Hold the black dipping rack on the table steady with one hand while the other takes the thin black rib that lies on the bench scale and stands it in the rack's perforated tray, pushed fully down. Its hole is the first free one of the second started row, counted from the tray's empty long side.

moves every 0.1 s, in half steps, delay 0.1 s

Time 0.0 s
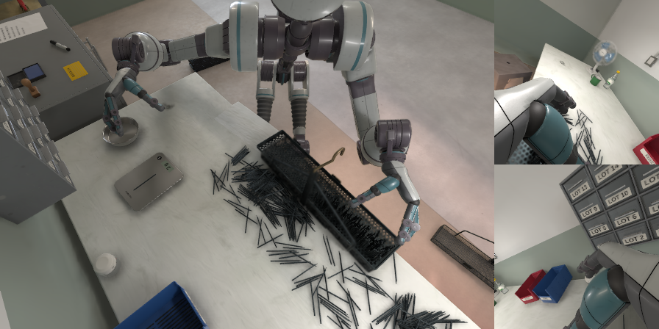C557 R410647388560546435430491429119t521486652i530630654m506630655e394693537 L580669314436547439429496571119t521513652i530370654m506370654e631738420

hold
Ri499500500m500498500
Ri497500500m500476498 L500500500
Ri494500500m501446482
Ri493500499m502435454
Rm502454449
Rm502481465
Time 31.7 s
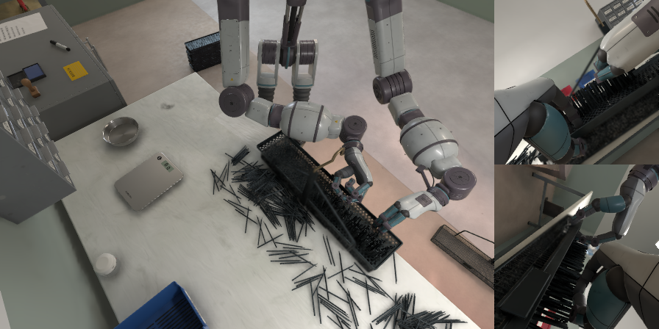C557 R566695341429520432568496427000t524548633i528566636m509556579e482679439 L602708324449582473572558539018t521462653i530422655m506423655e636678454

R498508498 Lt499498499
R500508498
R500506500 Lm499500500
R500504500
R500504500
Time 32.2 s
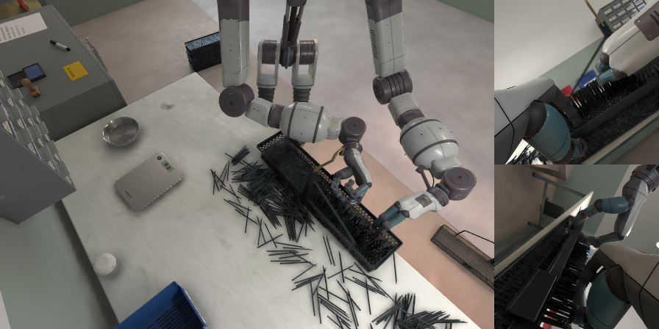C557 R566696341429520432568496427000t524548633i528566636m509556579e482679440 L601708324449582473572558539019t521462653i530422655m506423654e636678454

R500504498
R500504498
R500504498
Lt500498500
R500504500
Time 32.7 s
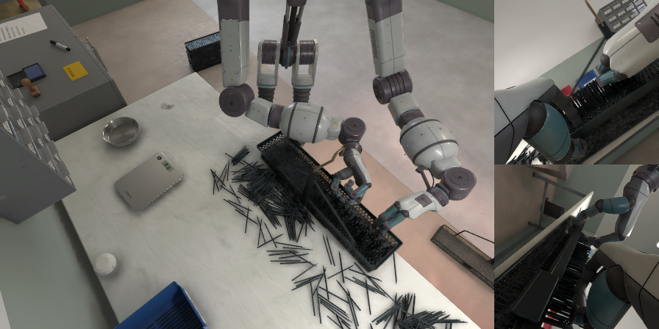C557 R566697341429520432568496427000t524549633i528566636m509556579e482679440 L601708324449582473572558539019t521462653i530422655m506422654e636678454

Rt502508495
R500500498t502509495i501492496 Lt500497500
R500500498t503510494i502491495
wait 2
Lt501498499m501500500
hold
Rt502509495i501493496m500500499
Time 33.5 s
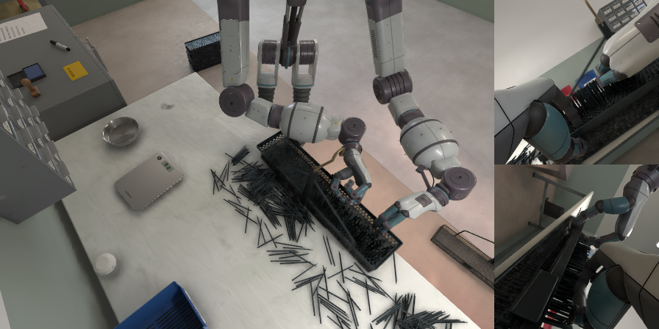C557 R566697341429520432569496427000t524548633i528566636m509556579e482679440 L602708324449582473572558539018t521461654i530422655m506422655e636678454

R500502500t502508495i501494496
R498504500 L498504500
Rt502508496
Rt502509495i501492496 Lm499501500
Rt502511494i501490495m500500501 Lt500498500
Rt503513493i502489494
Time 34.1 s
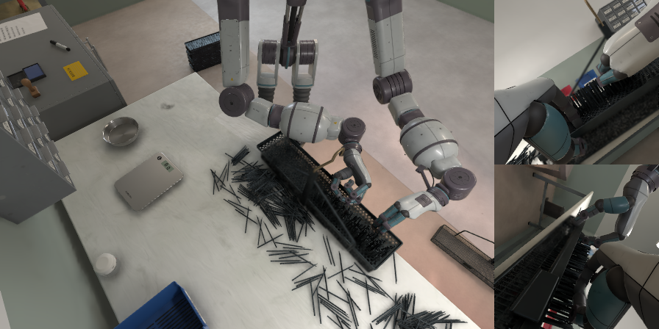C557 R566697341429520432569496427000t524549633i528566636m509556578e482679440 L602708324449582473572558539019t522461653i530422655m506422654e636678454

R500504498t503514492i502487492
Rt504516491i503486491 Lt500499500
Ri500485490 Lm500502500
hold
Rt505513493i502487492m500500499 Lt500499499
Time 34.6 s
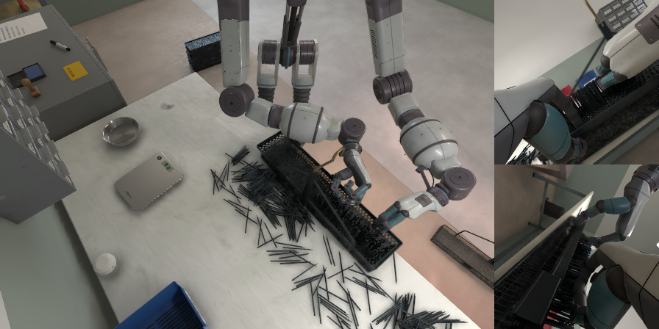C557 R566698340429520432568496427000t523549633i528566636m509556579e482679440 L602708324449582473572558539019t521461653i530422655m505422655e636678454

Rt503509494i502491495
Rt503507495i501493496
hold
hold
Lm501502499
